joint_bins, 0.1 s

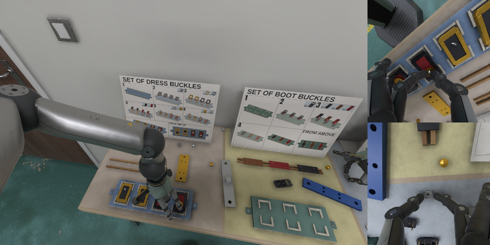R joints 80 71 -120 52 -54 20 90, 415 -715 22, 1 0 -100, 98 -19 1, 18, tips 0 -19 145, 23 103 129, 0 17 146, -23 102 129. L joints 85 20 -115 116 -68 -17 42, 368 66 45, 1 0 -100, 80 60 1, 4, tips 0 12 145, 23 -82 143, 0 -10 147, -23 -82 143. Torso joints 793. Base. Head -3 49. Camera 133 -7 717, 66 -3 -75, -5 -100 0

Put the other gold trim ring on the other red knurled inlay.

128 128 128 128 128 128 128 23 128 130 128 128 128 128 128 126 128 128 128 128 128 128 128 128 128 128 128 0 128 131 129 128 124 126 128 125 129 128 125 126 128 128 128 128 128 128
